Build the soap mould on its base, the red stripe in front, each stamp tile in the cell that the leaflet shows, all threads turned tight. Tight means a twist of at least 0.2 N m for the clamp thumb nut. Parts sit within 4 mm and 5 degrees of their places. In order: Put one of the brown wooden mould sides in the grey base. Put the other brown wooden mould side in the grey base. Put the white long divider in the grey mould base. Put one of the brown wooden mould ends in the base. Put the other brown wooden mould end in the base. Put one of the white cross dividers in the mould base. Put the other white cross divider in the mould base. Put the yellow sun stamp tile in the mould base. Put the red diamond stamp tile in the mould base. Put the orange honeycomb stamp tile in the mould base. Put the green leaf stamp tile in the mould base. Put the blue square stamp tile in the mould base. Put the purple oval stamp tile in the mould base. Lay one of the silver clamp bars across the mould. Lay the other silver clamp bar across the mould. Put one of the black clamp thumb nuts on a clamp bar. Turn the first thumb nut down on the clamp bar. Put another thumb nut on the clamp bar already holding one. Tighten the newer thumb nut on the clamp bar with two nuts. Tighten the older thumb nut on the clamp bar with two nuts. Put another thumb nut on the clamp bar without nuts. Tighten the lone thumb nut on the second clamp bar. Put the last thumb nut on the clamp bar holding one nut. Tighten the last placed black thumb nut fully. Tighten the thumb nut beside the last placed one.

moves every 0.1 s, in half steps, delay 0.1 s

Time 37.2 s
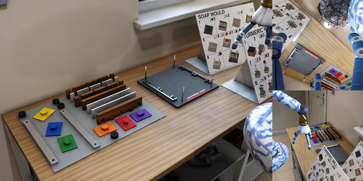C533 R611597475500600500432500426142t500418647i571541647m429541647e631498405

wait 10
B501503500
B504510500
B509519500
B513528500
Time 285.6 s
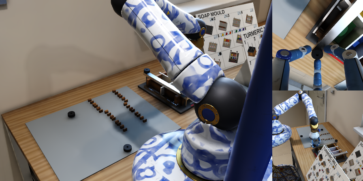C533 R552642473500600500566500575033t500475646i521513646m478512646e498542424

R500498500500392500500e524472498
R500498500500390500500
R500500500500390498500
R500498500500390498500e528474497
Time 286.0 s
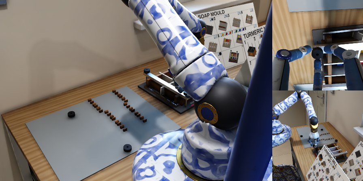C533 R552642473500600500483499599033t500475646i521513646m478512646e503536424

R500498500500392500500
R500500500498392500500e532476499
R500500500500392500500
R498498500500390500500e532476497
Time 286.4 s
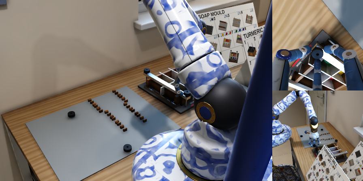C533 R552642473500600500418500557033t500475646i521513646m478512646e510530423

R500498500500390500500
R500500500500390498500
R500500500500392500500e536480496
R500500498500392500500e552476497
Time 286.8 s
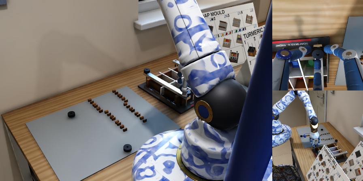C533 R552642473500600500402500480033t500475646i521513646m478512646e518525423

R500500498500392500500e578468496
R502500498500394500500e602466494
R500498498498396500500e626472494
R500498500498396500500e644484492
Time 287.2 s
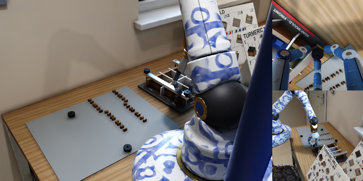C533 R552643472500600500445500417033t500475646i521513646m478512646e533519422

R500496502500398502500t500501500i499499500m501500500e650500491
R500496504502418502500t500504500i496498500m504498500e626510492
R498496504502444502500e592514495
R498500502500470502500t500504500i496498500
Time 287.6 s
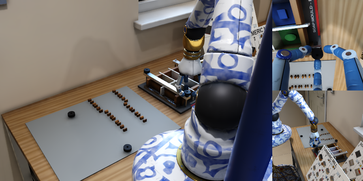C533 R552642473501600500512500401031t500476646i520512647m479512646e561518421

R500502500500488502500t500504500i496497500m504498500
Rt500501500i499499500m501499500
Rt500507496i489493494m511494494
R500500500500502500500t500515492i480488487m520489488
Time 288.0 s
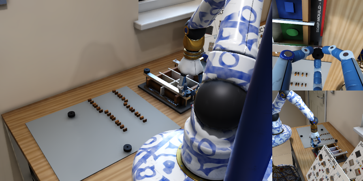C533 R552642473500600500525500403024t500481646i517510647m482510647e567519421

R500500500500514500500t500518490i476486483m524486484e508504499
R500500500500530500500t500520489i473485481m527485482
R500498500500560500500t500522488i471484479m528483480
R498498500500588500500t500523487i470484478m530483478
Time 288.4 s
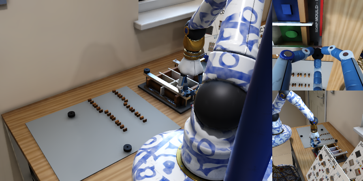C533 R552643473500600500515500401019t500483645i516508645m484509645e568520421

R500498500500604500500t500524486i468483477m531482477
R500498500500608500500m530482477
R500498500500610500500t500523486i468484477
R498498500500610500500
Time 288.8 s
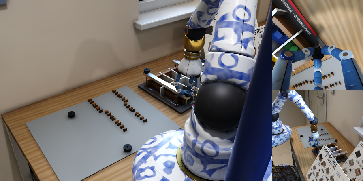C533 R552643473500600500448500415019t500483645i516508645m485510645e561518421

R498498500500608500500i469484477m528482478
R498498500500608500500
R498498500500608500500
R498498502500608500500
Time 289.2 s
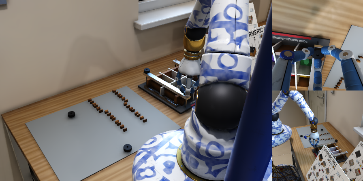C533 R552643473500600500403500478019t500483645i516508645m485509645e554517421

R500498502500608500500
R498498502500608500500
R498498502500608500500
R498498502500608500500
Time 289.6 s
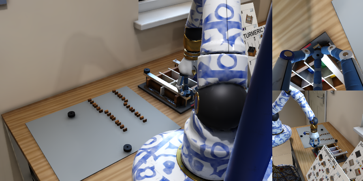C533 R552643473500600500415500553019t500483645i516508645m485509645e548517421

R500498502500608500500i468485477
R500498502500608500500
R500498502500608498500
R500498502500610498500
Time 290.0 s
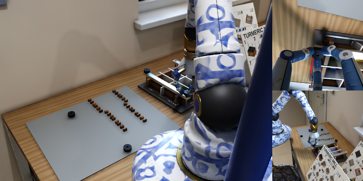C533 R552643473500600500478500598019t500483645i516508645m484509645e541517422

R500498502502610500500
R500498502502608500500
R500498502500608500500
R500498502500608500500
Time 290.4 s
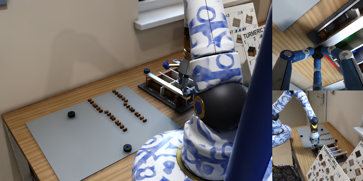C533 R552643473500600500546500589019t500483645i515508645m484509645e533519422

R502498500500608500500
R502498500500608498500
R500498500500608498500
R500498500502608500500
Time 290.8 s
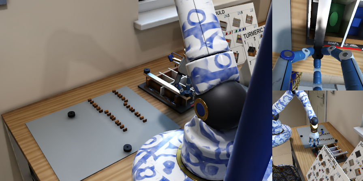C533 R552643473500600500598500520019t500483645i515509645m484508645e526521423

R500498500502608500500
R500498500500608500500
R500498500500608500500
R500498500500610500500
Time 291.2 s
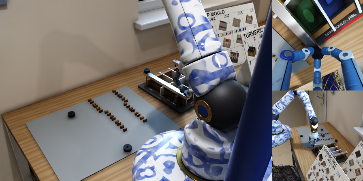C533 R552643473500600501588500453019t500483645i515509645m484509645e518525423

R500498500500608500500
R500498500500608500500e456530502
R500498500500608500500i470483477m530483477
R498498500500608498500
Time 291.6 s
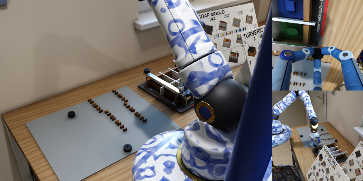C533 R552643473500600500519500402019t500483645i515509645m484509645e510530424

R500498500500608500500
R500498500500608500500t500520489i473486481m526484482
R500498500500588500500t500509496i487494494m512493494e464538504
R500500498498560500500t500499500i499500500m500499500e428592507
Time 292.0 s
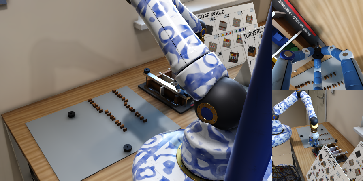C533 R552643473500600500444500417019t500483645i516509645m484509645e503536424

R500500500500530500500t500499500i500501500m499500500e432594505
R498500502t500499500i501501500m499500500
Rt500499499i500501499m498501499
Rt500498499i500501499
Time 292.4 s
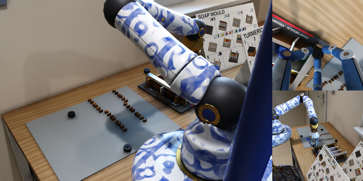C533 R552642473501600500423501436024t500481645i518510646m483510646e493550425

hold
R500500500500486500500e498504500
R500500500500470500500t500500501
R500500500500440500500t500501500
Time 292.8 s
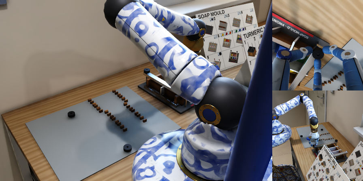C533 R552643473500600500424500435027t500479644i519510646m481511645e493550425

R502498498500410500500
R502498500500394500500e514474499
R500498500500392500500
R498500500500392500500t500498501i502501500m499501501
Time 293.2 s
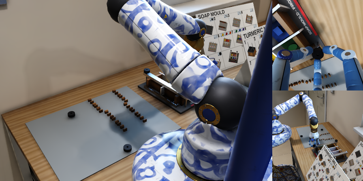C533 R552642473500600500474500403026t500479645i519511646m481511645e495546425

R500500500500390500500
R500500500500390498500t500497501m498501501e522474498
R500498500500390500500i502501501
R500498498500392500500t500498501m498501501e524474498
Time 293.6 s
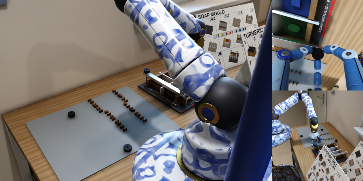C533 R552643473500600500551500414030t500478645i520512646m480512646e500540424

R502498500500392500500t500498501
R500500500500390500500
R500500500500390500500
R500500500500392500500e530474497
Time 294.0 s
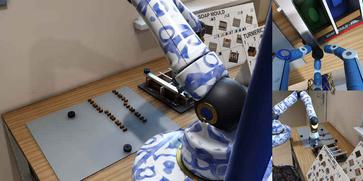C533 R552643473500600500597500476033t500475646i522512646m478512646e505534424

R500498500500392500500
R500498500500390500500
R500498500500390500500
R500500500498392500500
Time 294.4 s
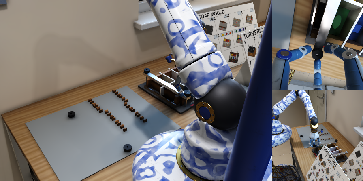C533 R552643473500600501590499544033t500475646i522512646m478512647e513528423

R500500500498392500500e530482499
R500500500500392500500
R500500500500390500500
R500498500500390500500
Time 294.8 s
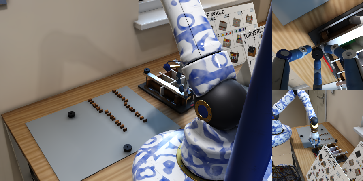C533 R552643473500600500531500595033t500475646i522512646m478512647e520524423

R500498500500392500500
R500498500500392500500
R500500500498392500500e532490499
R500500500498390500500
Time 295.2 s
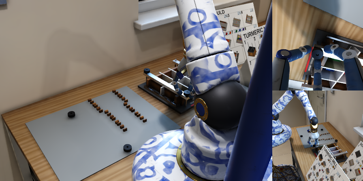C533 R552643473500600501445500584033t500475646i522512646m478512647e529520422

R500500500500390500500
R500498500500392500500
R500500500500392500500
R500500500500392500500
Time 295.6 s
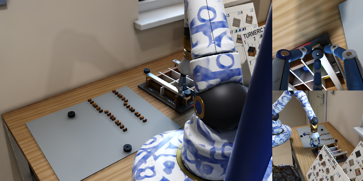C533 R552643473500600500402500519033t500475646i522512646m478512647e536518422

R500498500500392500500e528494499
R500498500500390500500
R500500500500392500500
R502500500500392500500
